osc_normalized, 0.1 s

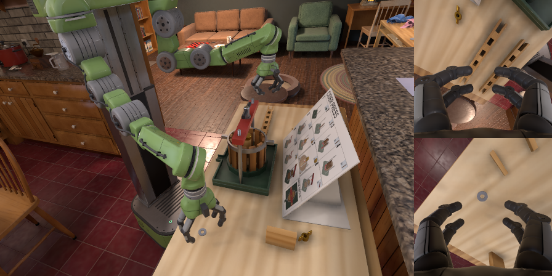R 640 -276 66, 4 -1 -100, 34 94 0, 75, tips 18 -45 145, 18 46 145, -18 47 145, -18 -46 145. L 482 377 193, 0 0 -100, -60 -80 0, 34, tips 18 25 131, 18 -25 130, -18 -25 131, -18 25 131. Base. Camera 956 -526 668, -58 58 -58, 75 65 -11

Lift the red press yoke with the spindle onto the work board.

[0.000, 0.000, 0.000, 0.000, 0.000, 0.000, -0.99, 0.000, -0.012, -0.001, 0.000, 0.027, -0.003, 0.000, 0.029, -0.001, 0.000, -0.027, -0.001, 0.000, 0.000, 0.000, 0.000, 0.000, 0.000, 0.46, 0.000, 0.000, 0.000, 0.000, 0.000, 0.000, 0.000, 0.000, 0.000, 0.000, 0.000, 0.000, 0.000, 0.000, 0.000]
